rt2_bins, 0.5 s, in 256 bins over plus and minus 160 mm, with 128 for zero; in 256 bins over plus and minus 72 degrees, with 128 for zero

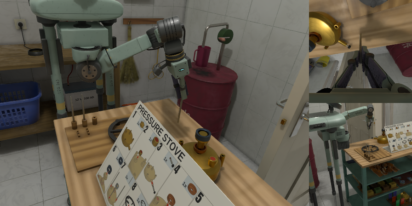R 643 254 205, 6 32 -95, -98 21 1, 6. Base. Camera 1225 -196 563, -76 43 -49, 46 89 7

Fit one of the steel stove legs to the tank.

0 214 160 141 129 128 128 254 128 128 128
